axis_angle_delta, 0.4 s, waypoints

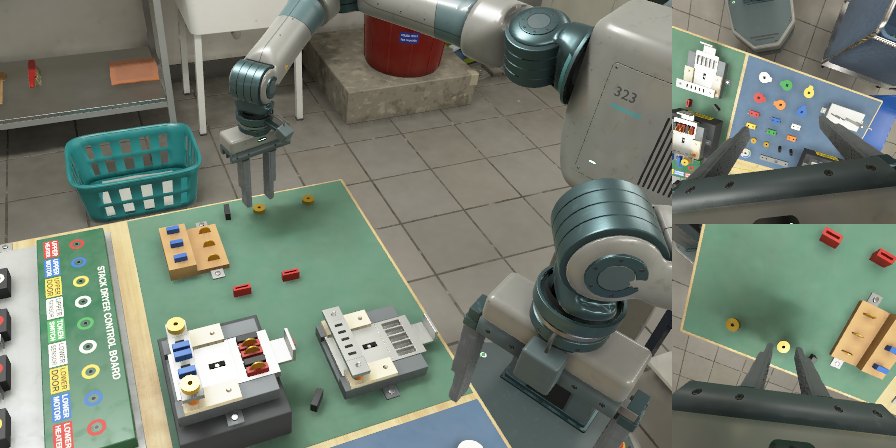R 413 -596 44, 0 0 -100, 98 -20 0, 40. L 683 92 294, 0 0 -100, 0 100 0, 128. Base. Camera 1069 154 845, -58 -48 -66, -67 74 5

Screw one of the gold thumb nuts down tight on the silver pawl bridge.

right position: -0.1 0.1 -3.0; rotation: 0.02 -0.49 0.87 0.4
left position: 0.0 0.0 0.0; rotation: -0.62 -0.77 -0.12 0.1
base: 0.0 0.0 0.0
